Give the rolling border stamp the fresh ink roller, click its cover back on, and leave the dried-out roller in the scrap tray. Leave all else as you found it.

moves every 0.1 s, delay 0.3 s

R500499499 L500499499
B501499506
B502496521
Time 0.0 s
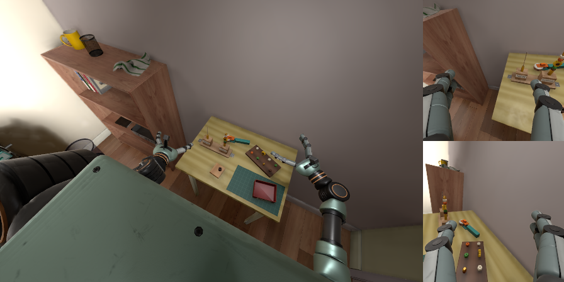C555 R585644343459507591587473541126t500425646i512574647m488574647e572627221 L458640347510550586596518479126t500575645i512426647m488426647e397605240

B504493539
B506491553
B506490556
B506491551
B504493537
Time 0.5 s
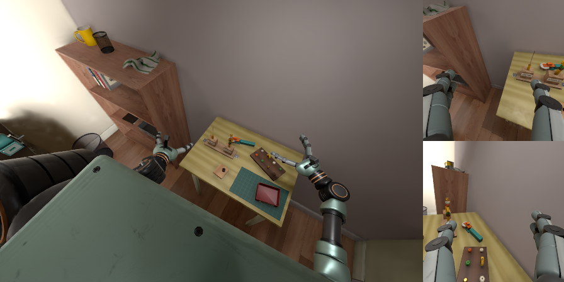C555 R586644343459507591587473541126t500425646i512574647m488574647e572627221 L458640347510550586596518479126t500575645i512426647m488426647e397605240

B502497518
hold
hold
hold
hold
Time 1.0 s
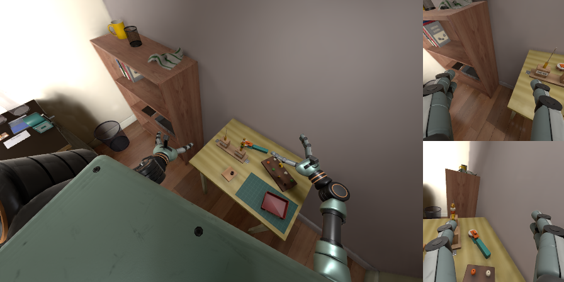C555 R585644343459507591587474541126t500425646i512574647m488574647e571627220 L458640347510550586596518479126t500575645i512426647m488426647e396605240

hold
R497499506499497499500t500504500i500496500m500496500 L508498506497502500500t500496500i500504500m500504500
R492498513497493498500t500512500i500488500m500488500 L516496513494504501500t500488500i500512500m500512500
R487497521494489496500 L524495520491508502500t500488500i500512500m500512500
R485497526492487495500t500510499i500490499m500489499 L530494522489512503500t500490500i500511500m500511500
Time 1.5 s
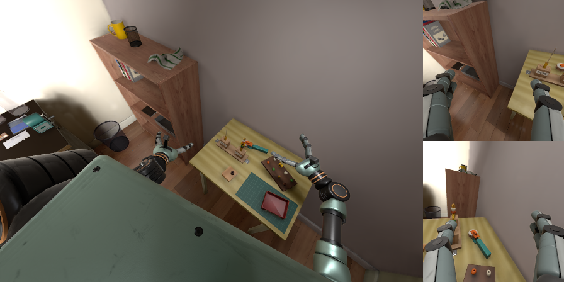C555 R585644344458508590587473542126t500426646i512573647m488573647e572627222 L459640348510551585596518478126t500574646i512427647m488427647e397606242

R484496527491486494500t500507499i500490499m500490499 L532493521489515504500t500493500i500511500m500511500
R484494524490486494500t500506500i500489500m500489500 L531491519491516504500t500494500i500511500m500511500
R485493520488487494500t500506500i500488500m500488500 L528490516493517505500t500494500i500511500m500511500
R487492516488488494500t500506500i500487500m500487500 L526490515494517505500t500494500i500511500m500511500
R488491514487488493500t500507500i500488500m500488500 L526488517495518505500t500493500i500511500m500511500
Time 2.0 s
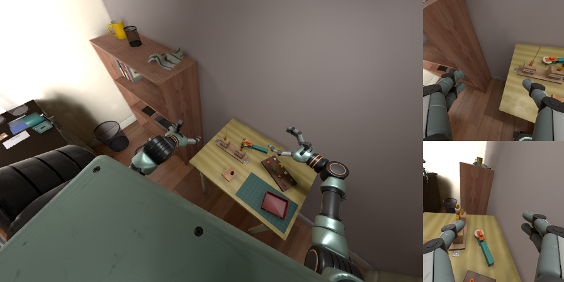C556 R577643356441524577572474564096t500441645i512555646m488555646e574622240 L474637358523565572588517456096t500559646i512446647m488446647e405617261

R489491512487489493500t500508500i500488500m500488500 L525488519496518505500t500492500i500511500m500511500
R491490510487490493500t500509500i500488500m500488500 L524488520497517506500t500491500i500512500m500512500
R492489508487491493500t500509500i500488500m500488500 L524488522498517506500t500491500i500512500m500512500
R495490504489493494500t500509500i500488500m500488500 L524488524499518505500t500491500i500512500m500512500
R497491502492495495500t500509500i500488500m500488500 L525487526499518505500t500492500i500512500m500512500
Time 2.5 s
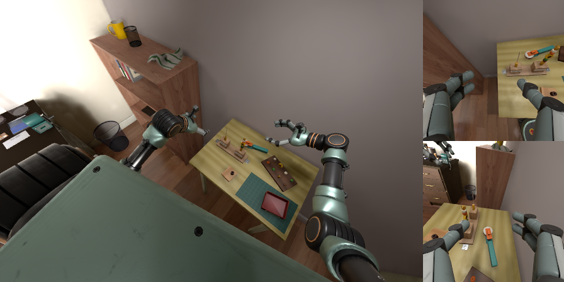C556 R571640363431546556555483582068t500452646i512537647m488537647e576612258 L487632367536574557568520430070t500548646i512461647m488461647e417621280

R499495500496497497500t500512500i500495500m500495500 L528488528499518505500t500489500i500511500m500511500
Rt500512500i500495500m500495500 L531489530499518505500t500488500i500506500m500506500
R500499498t500512500 L535493530499518505500t500488500i500504500m500504500
R500498498500500500500t500502500i500499500m500499500 L538496528499518506500t500491499
Rt500506499i500493499m500494499 L541500522499517507500t500494498i500506498m500506498
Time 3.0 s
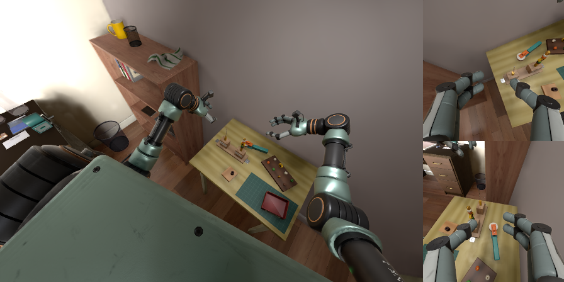C556 R569637364431557544547490588040t500467646i512524647m488524647e577605265 L501627381545579542541523412039t500534646i512478647m488478647e437621299

Rt500504500i500499500m500499500 L544503516498517508500t500496500i500501500m500501500
Rt500506499i500497499m500497499 L545506508497516509500t500495499i500503499m500503499
Rt500512497i500493498m500493498 L544508502498515509500t500490497i500506498m500506498
Rt500502500i500502500m500502500 L543509496498515510500t500499500i500499500m500499500
Rt500499501i500503501m500503501 L541509491498515511500t500501501i500497501m500497501
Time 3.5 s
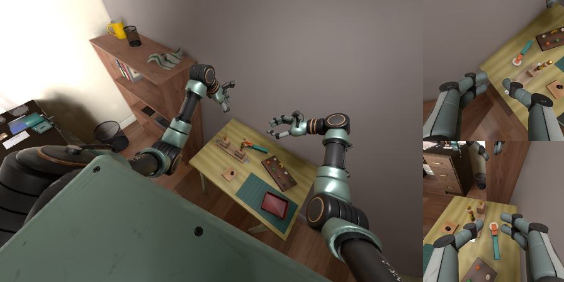C556 R569637364431557544547490588027t500476645i512520646m488520646e576605265 L522628392545586524509522403025t500523645i512481646m488481646e464612313

L539508487498515511500
L536508483499514511500
L531508481499514511500
L529507480500514511500
L523505482500511510500
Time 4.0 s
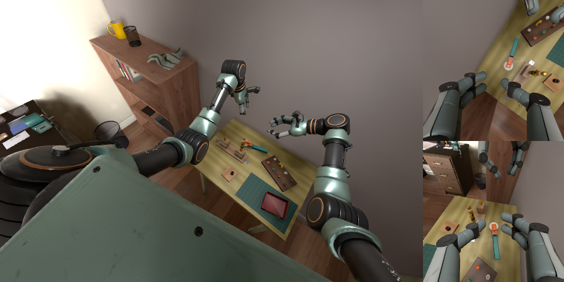C556 R569637364431557544547490588026t500478645i512521646m488521646e576605265 L543633387532594510479517404024t500521645i512480647m488480647e485600315

L515503486500508507500
L507501492
L501499497
hold
L498499499500500500500
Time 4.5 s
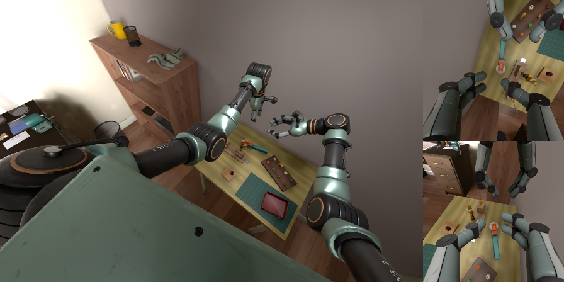C556 R569637364431557544547490588026t500478645i512521647m488521647e575605265 L553636380519598504460512409025t500521645i512480647m488480647e495593314

hold
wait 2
R499498498 L498498498
R498497498
L498498498
hold
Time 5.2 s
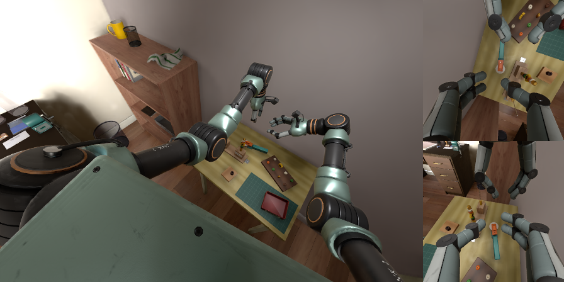C556 R569637364431557544547490588026t500478645i512521647m488521647e576605265 L553636380519598504460512409025t500521645i512480647m488480647e495593314

hold
hold
R499500499 L500500499
R499505499e501504502 L499504499e500503502
R499511499e501511502 L499511499e500511502
R499517499e501518502 L499518499e500518501
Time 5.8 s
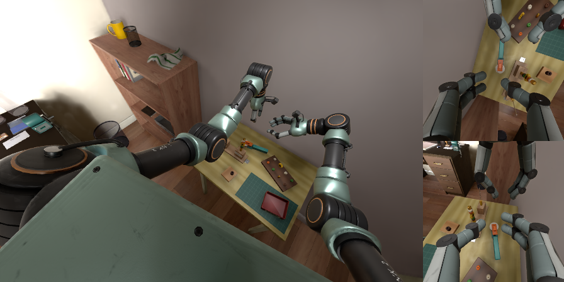C556 R569637363431557544547490588026t500478645i512521647m488521647e576606265 L553636380519598504460512409025t500521645i512480647m488480647e495593314

R500522499e501520502 L499522499e500520501
R500527499e501521501 L499527499e500522501
R499526499e501521501 L499526499e500521501
R499525498e501521501 L499525498e500522501
R499523498e501521501 L499522499e500521501
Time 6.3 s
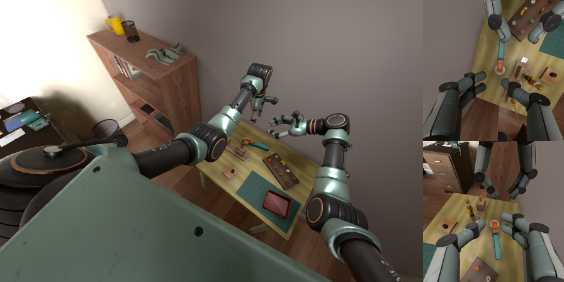C556 R569637363431557544547490588026t500478645i512521647m488521647e576606265 L553637380519598504460512409025t500521645i512480647m488480647e495593313

R499521499e501520502 L499521499e500520502
R499521499e501520502 L499521499e500520502
R499520499e501520502 L499520499e500520502
R499521499e501520502 L499520499e500520502
R500520499e501520502 L499519499e500520502
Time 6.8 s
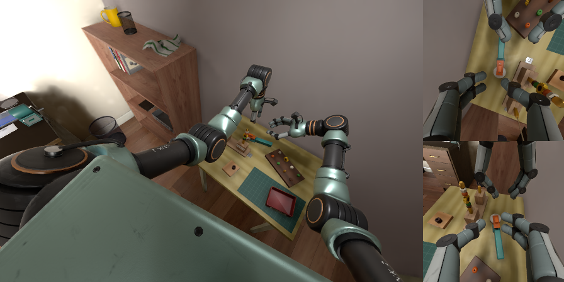C556 R569638363431557544547490588026t500478645i512521647m488521647e576606265 L553638380519598504460512409025t500521645i512480647m488480647e495593314

R500520499e501520502 L499520499e500520502
R499520499e501520501 L500521499e500520501
R499520499e501520501 L500521499e500520501
R499520499e501521502 L499520498e500521501
R499517499e501521502 L499517499e501520502
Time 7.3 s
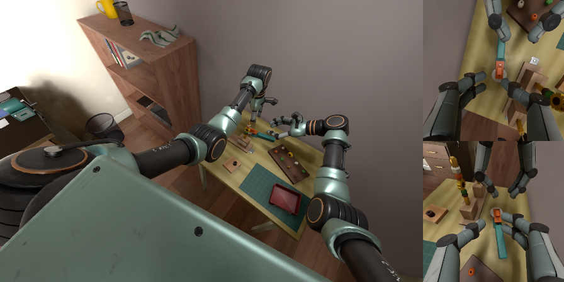C556 R569638363431557544547490588026t500478645i512521647m488521647e576606265 L553638380519598504460512409025t500521645i512480647m488480647e495593314

R499511499e501516502 L499512499e501515502
R499505499
hold
hold
hold
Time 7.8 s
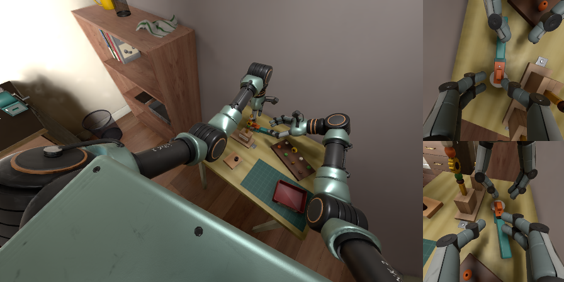C556 R569636363431557544547490588026t500478645i512521647m488521647e576605265 L553636380519598504460512409025t500521645i512480647m488480647e495593314

hold
R496504501 L500505497
R491508504 L500510495
R487512506500501500500 L500514494
R487514506 L500514494501501500500
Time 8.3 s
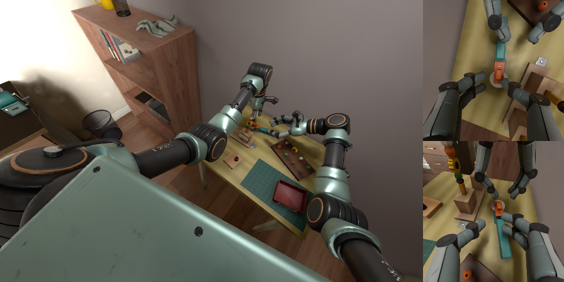C556 R568637364431557544547490588026t500478645i512521647m488521647e575605265 L553637380519598504460512409025t500521645i512480647m488480647e495593314

R490514504 L500514495
R495511502 L500511497t500496500i500504500m500504500
R498510500 L499510499i500505500m500505500
R499509499 L499508499t500495500i500505500m500505500
R499505499 L499505499t500495500i500505500m500505500
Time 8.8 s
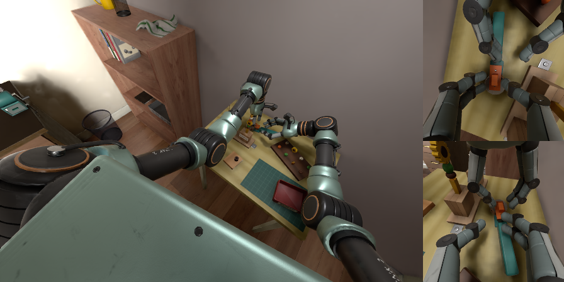C556 R563644367431557545548490587026t500478645i512521647m488521647e573605267 L553644378519598505459512410024t500521645i512480647m488480647e495596311

Lt500496500i500505500m500505500
Lt500496500i500505500m500505500
Lt500495500i500501500m500500499
Lm500500499
Rm500501501 Lt500494499
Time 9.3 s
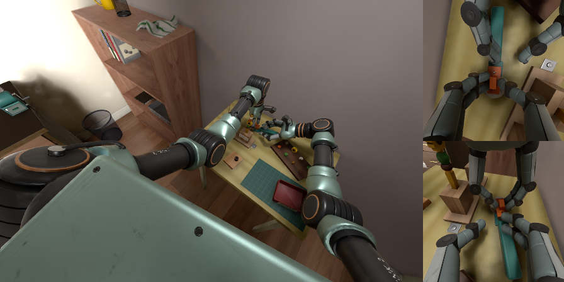C555 R563646367431557545548489587026t500478645i512521647m488521646e573605267 L554646378519598505459513410012t500515646i512487647m488486647e495596311

Lt500493499
hold
Lt500493499m500501500
Lt500497499i500503499
Lt500489495i500510496m500508497
Lt500481490i500517493m500515494
R499505498 L500500500t500476487i500521491m500519492
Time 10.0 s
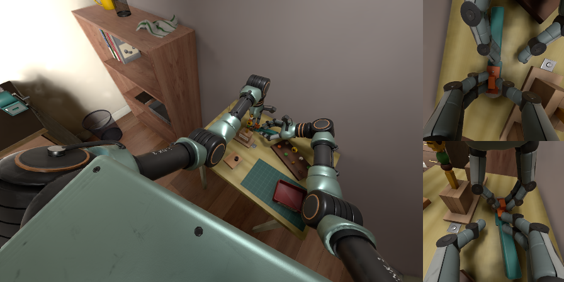C555 R563646367431557545548489587027t500478645i512521647m488522647e573605267 L553646378519598505459512410010t500511647i512484648m488484647e495596312

R499508497 L500499500
R499511496 L500497500
R499514496 L500495500
R499517495 L501493501m500519492
R499520494 L501491502
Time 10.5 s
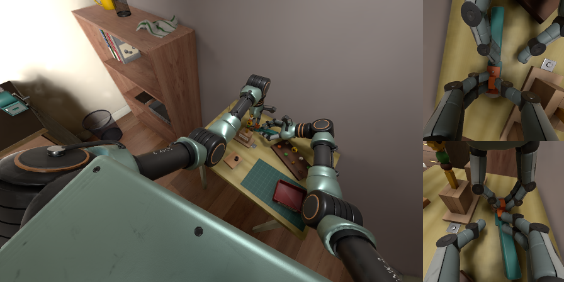C555 R563646367431556546548488587027t500478645i512521647m488521646e573605267 L554646378519598505459512410006t500509645i512486647m488485647e495596312

R499523493 L501489502
R500525493 L501494501
R500526494 L501496503
R500526494 L501496503
R500524493m500500503 L500496502
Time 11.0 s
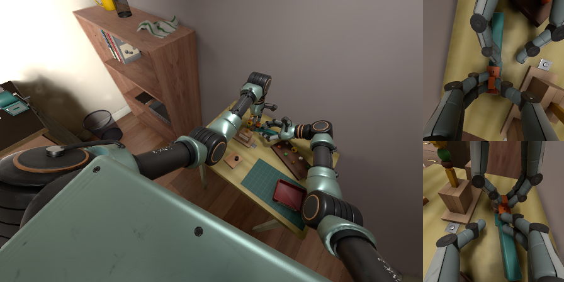C555 R564647369431555548548485586027t500478645i512521647m488522645e574605269 L554642379520598505459513410006t500509645i512486647m488485647e496595314

R500520494m500500504 L500496500
R500514495 L499496500
R500508497 L499496500
R499504498m500500503 L500497500
R499501498 L500498499
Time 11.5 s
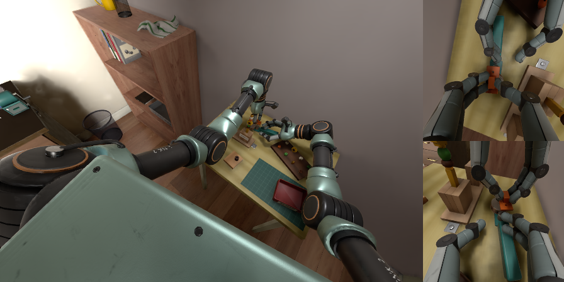C555 R564646368432555547548485587027t500478645i512521647m488522646e574605268 L554640379519598505459513410006t500509645i512486647m488485647e496594314

Rm500502502
hold
L499498499
Rm500502500
L499499501
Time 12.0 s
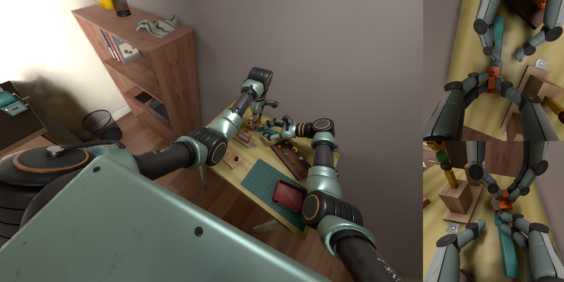C555 R564646367431557545548488587026t500478645i512521647m488521648e573605267 L553639378519598505459513410006t500509645i512486647m488485647e495595312

Rm500501499 L497497506
R499501499m500501499 L495493513
R499497499499499498500 L492490520
R499493499500499496500 L491488525
R498489501502497493500 L490487527
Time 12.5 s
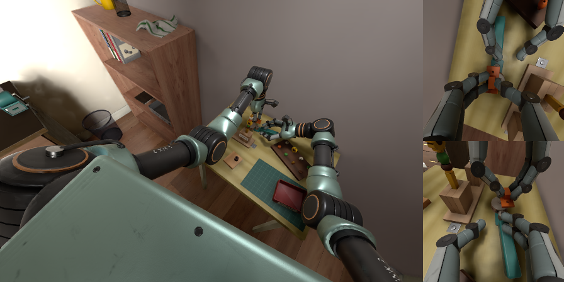C555 R563646367431557545548489587027t500478645i512521647m488522647e573605267 L553638381519598505459513410006t500509645i512486647m488485647e495593314

R496488503504496489500m500499499 L491487525
R494492506505495487500 L492490518
R493497508505495486500m500499500 L495493512
R493500510504495486500 L497496506
R493500510504495488500 L499498501
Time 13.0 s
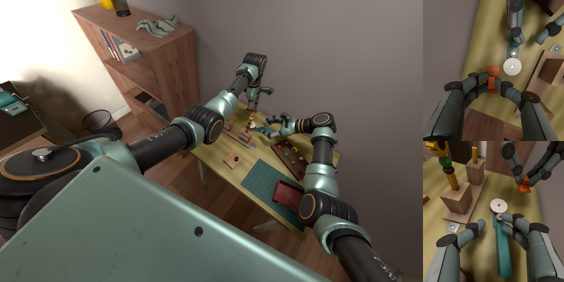C556 R562642368438565544541479589027t500478645i512521647m488522646e569605268 L549632393519598505459512410006t500509645i512486647m488485647e492581324

R494501508503496492500 L499498499
R495501506502498495500
R498501504
hold
hold
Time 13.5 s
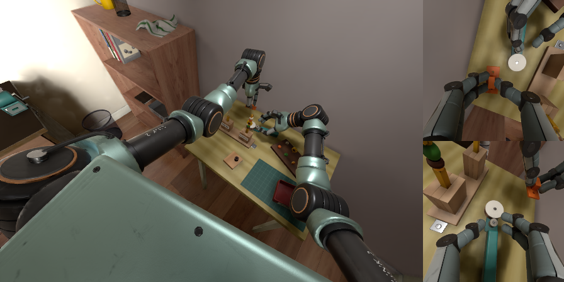C556 R559643373447572544529467590027t500478645i512521647m488521647e565602271 L548631395519598505459513410006t500509645i512486647m488485647e492579326

hold
L499499498
hold
hold
Lt500479489m500520491
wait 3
R496503501 L499499497
R493507503
R493509504
R496510502500499499500t500504500i500496500m500495500
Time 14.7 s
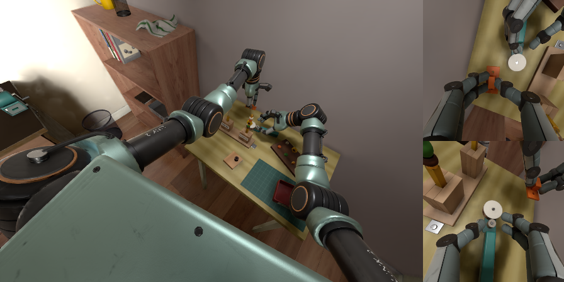C556 R559644374447572544529466590027t500478645i512521647m488521647e565601272 L548631395519598505459513410007t500509645i512486647m488485647e492579326

R499510500t500505500i500495500m500494500
R500509499500500500500t500505500i500495500
Rt500502500i500498500m500499500
Rt500502499i500498499m500498499
R499499498t500502500i500498500m500498500
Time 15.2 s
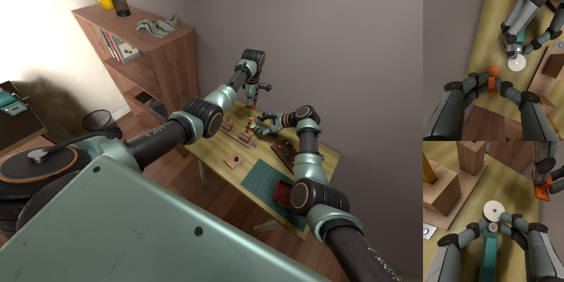C556 R557649376447573544528466590019t500481645i512518647m488517647e565599274 L548631395519598505459513410007t500509645i512486647m488485647e492579325

Rt500502499m500498499
Rt500501500i500499500
R500498499t500501500m500498500
R500495499m500498500
R500491498
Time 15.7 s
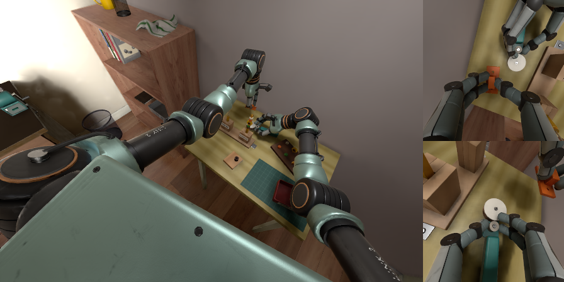C556 R557650376447573544529466590014t500484645i512515646m488515647e565599273 L548631395519598505459513410007t500509645i512486647m488485647e492579325

R499487498t500502500i500499500
R499484499
R499484499m500498499
R500487499t500502499m500497499
R500492498i500499500
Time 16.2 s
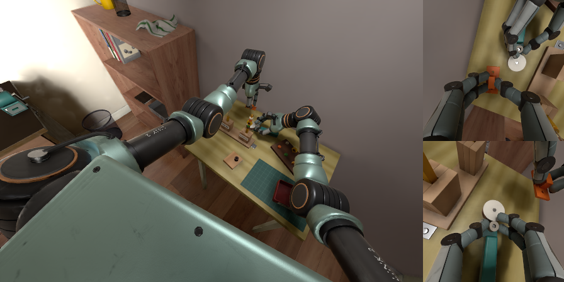C556 R557647376447573544529466590013t500484645i512514646m488515647e565600273 L548631395519598505459513410007t500509645i512486647m488485647e492579325

hold
hold
hold
R500491496499502500500
R502483491498503500500
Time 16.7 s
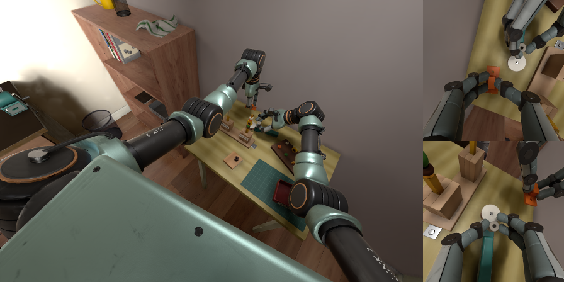C556 R557643375447573544529467590012t500485645i512513646m488515647e564600273 L548631395519598505459513410007t500509645i512486647m488485647e492579325

R508483477497506500500
R514488462496509500500 L499498498
R518492449494511500500
R520494445494511499500
R520495444494511499500
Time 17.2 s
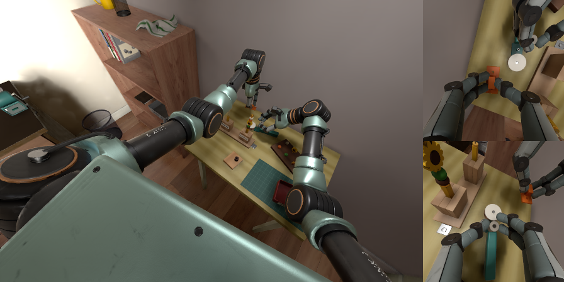C556 R561637367451575545536470588012t500485645i512513646m488515647e562607267 L548632395519598505459512410007t500509645i512486647m488485647e492579325

R519496445494511500500
R518497443493511500500
R516499443493511500500
R513500441493512500500
R509501441493512500500
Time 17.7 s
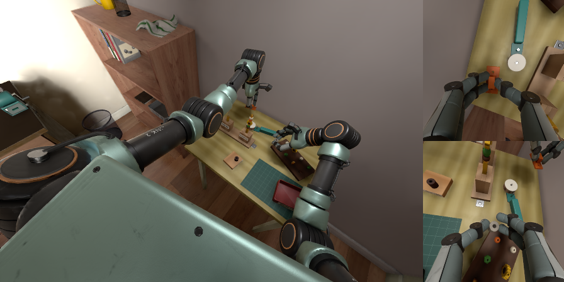C556 R571635340461580546553478582012t500485645i512513646m488515647e560621248 L548631395519598505459512410007t500509645i512486647m488485647e492579326

R505503440493511500500
R502504442494511500500
R499506444494511500500
R496507448494510500500
R495506461495508500500
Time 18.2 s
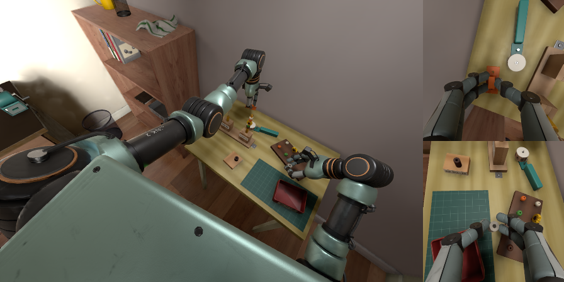C556 R576636310471585544569487571012t500485645i512513646m488515647e564628223 L548631395519598505459512410007t500509645i512486647m488485647e492579326

R496504474497505500500
R498502487498503500500
hold
R499500499 Lt500480489m500521490
R499499499
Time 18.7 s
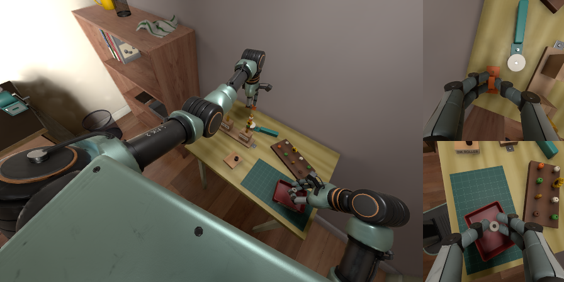C555 R575639292477588542578491562012t500485645i512513646m488515647e565628203 L548631395519598505459512410007t500509645i512486647m488485647e492579326

hold
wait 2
R502507498
R503514497
R503520497
R501520498
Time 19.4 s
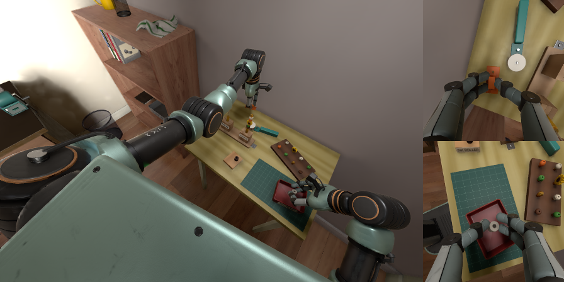C555 R575639292477588541578491562012t500485645i512513646m488515647e565628203 L548631395519598505459513410007t500509645i512486647m488485647e492579326

R500517499500500499500
R499512499t500501500
Rm500499500
Rt500499500i500501500m500501500
Rt500498500i500503500m500502500
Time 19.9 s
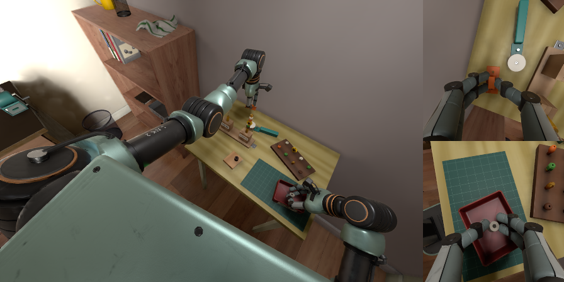C555 R576648291477588541578491562012t500485645i512513646m488515647e563628198 L548631395519598505459513410007t500509645i512486647m488485647e492579326

Rt500497500i500504500m500503500
hold
Rt500498500i500503500
hold
Rt500499500
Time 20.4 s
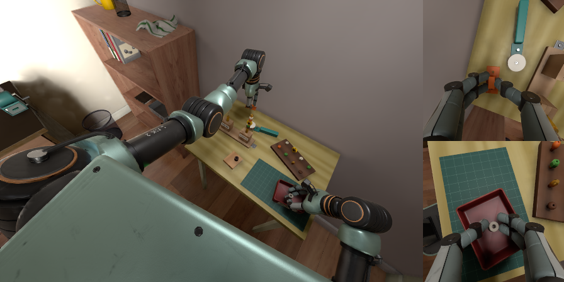C555 R576650291477588541578491562017t500482645i512516646m488517647e563628198 L548631395519598505459513410007t500509645i512486647m488485647e492579326

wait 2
R499492500501498500500
R499483500503495500500t500497500i500504500m500503499
R499474501506491500500
R496470504508487500500t500497500m500503500
R490479513510485500500
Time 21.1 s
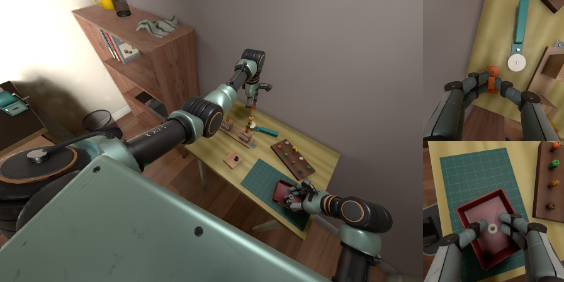C555 R576648291477588542577490563020t500481645i512518646m488518647e565627198 L548631395519598505459513410007t500509645i512486647m488485647e492579326

R484490522510484500500
R479498527510484500500
R478501528510484500500
R479503528510484500500
R480503526509486500500
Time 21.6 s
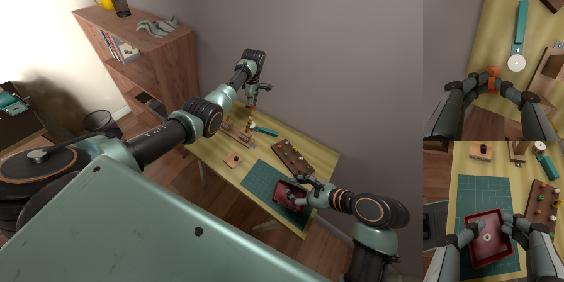C555 R571638298466581548559480578027t500477645i512522646m488521647e565628206 L548631395519598505459513410007t500509645i512486647m488485647e492579326

R484502522507489500500
R488501516505493500500
R493500508
R497499502501499500500
hold
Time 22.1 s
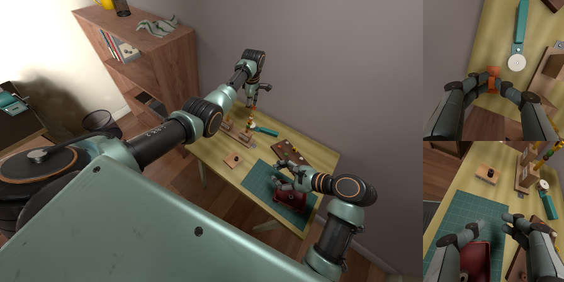C556 R561639311454574549539467586027t500477645i512522646m488522647e554629219 L548631395519598505459513410007t500509645i512486647m488485647e492579326

R500499499
hold
hold
B500503505
B499512519
